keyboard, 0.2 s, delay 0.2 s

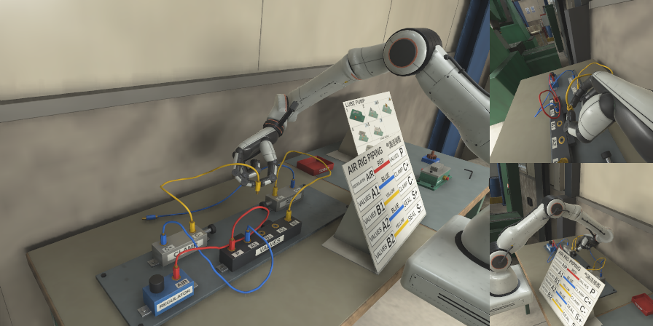R 63 468 862, 18 71 -68, -98 5 -20, 0, tips 23 53 154, 26 82 156, 7 57 91, -14 58 81, -31 58 73. Base. Camera 627, 2 42 91, 100 -5 0

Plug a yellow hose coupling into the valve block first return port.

> d1 f7
